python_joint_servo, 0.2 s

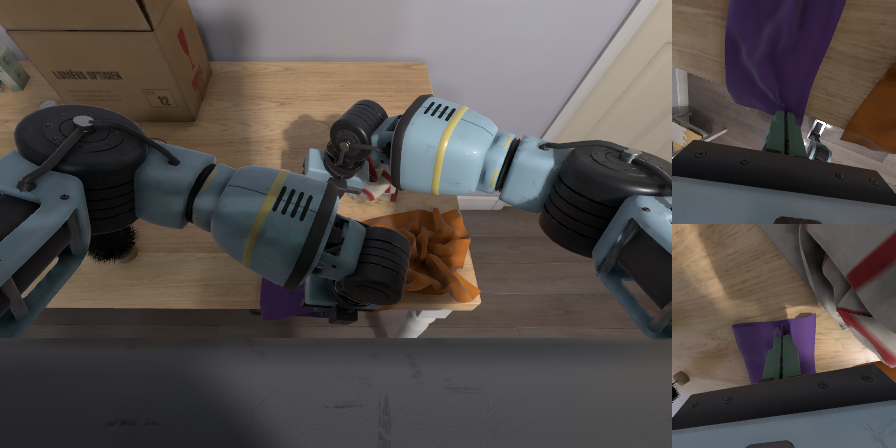R joints 92 10 -90 67 -101 60 -124, 559 32 794, 8 33 -94, 2 -94 -33, 1. L joints 100 2 -112 104 72 -92 107, 339 22 793, 9 34 -94, 3 -94 -33, 2. Torso joints 440. Base. Head 0 58. Camera 164 0 1337, 53 0 -85, 0 -100 0
right.servo_j([1.606, 0.172, -1.568, 1.177, -1.765, 1.052, -2.158])
right.gripper.move(0.001)
left.servo_j([1.749, 0.041, -1.948, 1.808, 1.264, -1.613, 1.871])
left.gripper.move(0.002)
torso.move(0.440)
base.move(0.000, 0.000, 0.000)
head.move(-0.001, 1.018)

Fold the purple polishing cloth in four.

right.servo_j([1.604, 0.181, -1.568, 1.184, -1.766, 1.050, -2.161])
right.gripper.move(0.000)
left.servo_j([1.746, 0.029, -1.945, 1.795, 1.267, -1.616, 1.870])
left.gripper.move(0.005)
